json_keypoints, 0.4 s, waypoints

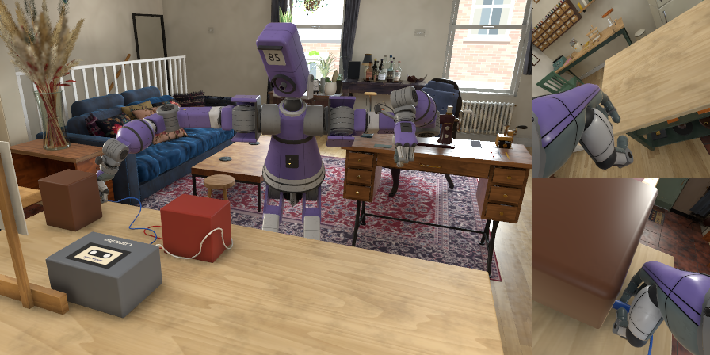R 354 -694 30, 32 16 -93, -27 -93 -26, 1, tips 17 35 106, 18 57 108, 7 45 63, -11 43 56. L 398 352 243, 0 0 -100, -100 0 0, 13, tips 17 -27 107, 17 -67 108, 6 -43 74, -10 -40 66. Base. Camera 1677 81 646, -94 -11 -34, -12 99 0
{"right": {"points": [315.7, -713.8, 141.4, 357.3, -684.1, 32.3, 351.6, -704.0, 26.8], "thumb": [16.7, 34.6, 105.7], "index": [18.4, 56.9, 107.7], "middle": [6.8, 45.2, 62.8], "ring": [-10.8, 43.1, 55.6]}, "left": {"points": [397.8, 352.3, 362.9, 381.2, 352.1, 242.9, 414.3, 352.0, 242.9], "thumb": [16.8, -26.9, 106.6], "index": [17.3, -66.9, 107.6], "middle": [6.5, -43.0, 74.0], "ring": [-9.7, -40.3, 65.5]}, "base": [0.0, 0.0, 0.000]}

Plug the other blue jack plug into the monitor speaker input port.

{"right": {"points": [316.1, -714.1, 142.0, 358.0, -682.0, 33.4, 351.2, -706.1, 26.8], "thumb": [16.6, 31.1, 105.5], "index": [18.2, 60.2, 107.7], "middle": [6.8, 44.5, 62.5]}, "left": {"points": [398.8, 352.2, 362.6, 382.1, 352.0, 242.6, 415.1, 351.9, 242.6], "thumb": [16.6, -26.8, 106.4], "index": [17.1, -66.8, 107.6], "middle": [6.5, -43.1, 74.1], "ring": [-9.8, -40.8, 65.1]}}
